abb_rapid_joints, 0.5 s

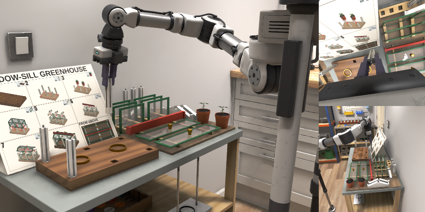R joints 31 107 -81 100 98 -93 72, 738 179 222, 18 -1 -98, -3 -100 0, 17. Torso joints 605. Base. Camera -202 957 446, 65 -72 -25, -74 -67 1
MoveAbsJ [31.0,106.8,-80.7,100.0,98.3,-92.8,72.1], vmax, fine, tool0;
g_MoveTo 17.4;
Set_torso [604.8];
Set_base [0.0,0.0,0.0];

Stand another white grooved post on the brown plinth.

MoveAbsJ [15.7,105.6,-86.7,99.3,95.6,-90.0,86.1], vmax, fine, tool0;
g_MoveTo 0.4;
Set_torso [603.9];
Set_base [-0.1,-0.1,0.0];
